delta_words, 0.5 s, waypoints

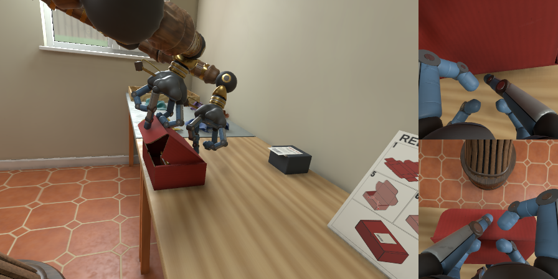R -173 212 734, -41 89 -18, 29 32 90, 14, tips 0 1 179, 35 0 132, 0 34 132, -34 0 132. L -11 315 807, -30 87 -40, -81 0 59, 14, tips 0 0 179, 34 0 132, 0 -34 132, -34 0 132. Base. Camera 380, 3 31 95, 99 -10 0

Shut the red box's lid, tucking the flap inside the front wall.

R left 2 up 1 near 2 tipnear 1 cw 1 open 1t500499500i500500500m499500500r501499499 L right 1 up 1 near 5 cw 2 close 1t500500500i500500500m500500500r500500500 B500500500
